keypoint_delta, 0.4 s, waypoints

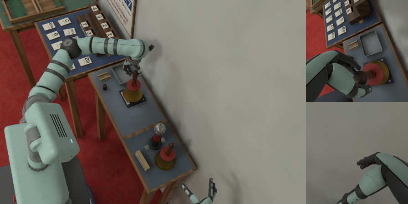R 283 1044 306, -15 31 94, 98 -6 17, 81, tips 13 -10 103, 18 89 104, 3 90 105. L 62 1211 873, 38 89 -25, 74 -45 -50, 38, tips 15 -13 104, 18 -65 105, 3 -63 105. Base. Camera 1416, 11 85 51, 99 -12 0

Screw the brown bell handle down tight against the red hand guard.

R500500500 L480464490534482488471518521t498521500i500480500m501477500
